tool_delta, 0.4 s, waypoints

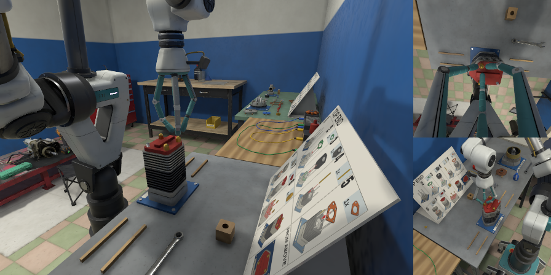R -83 182 538, -1 100 0, -75 -1 -66, 19, tips 0 -17 200, 15 8 200, -12 8 199. Camera 392, -1 36 93, 100 2 0

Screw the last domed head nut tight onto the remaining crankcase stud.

R502495495500500502502t500499500i502501500m496501501
